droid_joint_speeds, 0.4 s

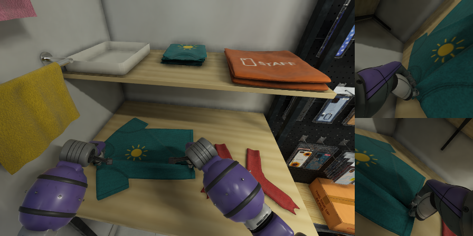R joints 56 7 -48 86 5 -74 40, 545 31 827, 2 0 -100, 99 16 2, 0, tips 14 36 125, 22 49 125, 4 49 125, -13 47 121. L joints 27 23 8 103 3 -73 8, 488 401 826, -2 24 -97, -96 -26 -4, 0, tips 16 -41 124, 20 -56 124, 6 -51 127, -12 -48 122. Torso joints 461. Base. Head 10 38. Camera 158 15 1360, 78 14 -62, 17 -98 0

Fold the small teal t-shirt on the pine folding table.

[0.03, 0.07, 0.01, 0.22, 0.02, -0.13, 0.02, 1.00, 0.000, 0.000, 0.000, 0.000, 0.000, 0.000, 0.000, 0.000, 0.000, 0.000, 0.000, 0.000, 0.04, 0.02, 0.01, 0.15, 0.01, -0.15, 0.00, 1.00, 0.000, 0.000, 0.000, 0.000, 0.000, 0.000, 0.000, 0.000, 0.000, 0.000, 0.000, 0.000, 0.001, 0.000, 0.000, 0.000, 0.00, 0.00]
